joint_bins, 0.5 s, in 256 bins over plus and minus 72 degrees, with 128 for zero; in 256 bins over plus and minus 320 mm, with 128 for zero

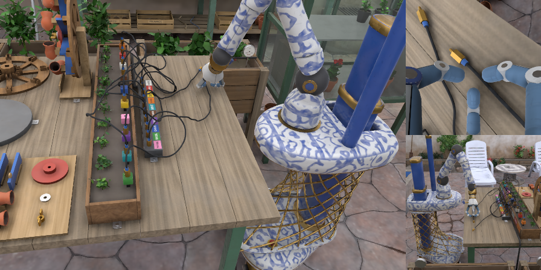R joints 34 26 -1 133 -94 27 -38, 332 -339 26, 1 -58 -81, -2 81 -58, 26, tips 0 -21 133, 18 10 133, -18 11 133. Torso joints 491. Base. Camera 698 933 805, -22 -75 -63, -97 21 9

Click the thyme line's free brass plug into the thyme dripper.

133 130 125 123 120 121 124 46 128 128 128 128 128 128 128 128 128 128 128 128 128
